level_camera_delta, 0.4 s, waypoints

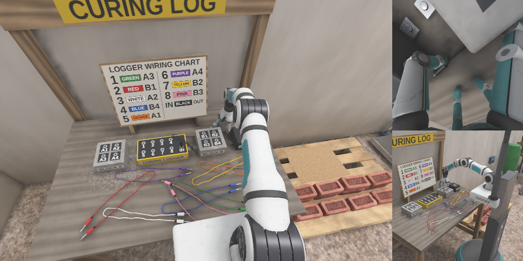R 188 879 775, 0 100 0, -8 0 100, 75, tips 0 -46 147, 112 -36 130, 27 37 146, -27 36 146, -113 -36 129. Base. Camera 896, 0 76 64, 100 0 0

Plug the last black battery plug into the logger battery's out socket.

R499506506500500500478t500500500i500500500m490486486r510486486l500500500 B500500500
